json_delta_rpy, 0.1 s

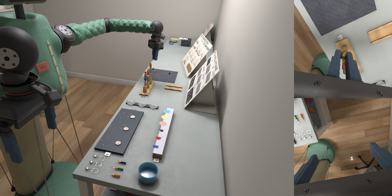R 508 -538 1191, 0 0 -100, 0 -100 0, 110. L 579 568 1048, 0 0 -100, 78 -62 0, 12. Base. Camera 834 -859 1526, -18 86 -48, 97 23 4

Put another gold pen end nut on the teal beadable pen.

{"left": {"position": {"x": -2.2, "y": -13.7, "z": 5.6}, "rotation": {"roll": 0.1, "pitch": -0.1, "yaw": 8.0}, "grip": 0.08}}
